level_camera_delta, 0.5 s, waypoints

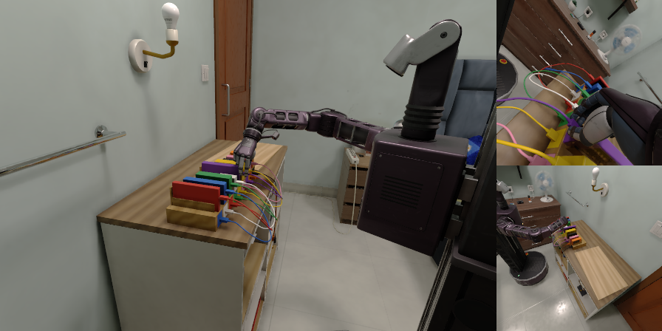R -3 331 834, -14 99 1, -32 -4 -95, 8, tips 14 27 104, 21 47 106, 5 48 105, -8 36 47, -18 35 43. Base. Camera 1214, 1 34 94, 100 -3 0

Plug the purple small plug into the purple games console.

R499503502500500500492t502518493i497490496m499492496r500500500l500500500 B500500500
